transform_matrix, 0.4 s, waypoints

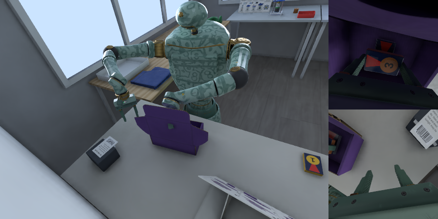R 570 -251 911, 16 14 -98, 64 -77 0, 60. L 546 0 840, -1 1 -100, -2 -100 -1, 89. Base. Camera 1076 256 1508, -66 -38 -65, -37 91 -15
right matrix: 0.752 0.639 0.162 0.570 0.624 -0.769 0.136 -0.251 0.211 -0.001 -0.977 0.911; gripper: 0.060
left matrix: 1.000 -0.025 -0.006 0.546 -0.025 -1.000 0.005 0.000 -0.006 -0.005 -1.000 0.840; gripper: 0.089
base: 0.000 0.000 0.000

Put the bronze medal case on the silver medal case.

right matrix: 0.752 0.639 0.162 0.570 0.625 -0.769 0.136 -0.250 0.211 -0.001 -0.977 0.911
left matrix: 1.000 -0.025 0.000 0.548 -0.025 -1.000 0.000 0.001 0.000 0.000 -1.000 0.814; gripper: 0.074
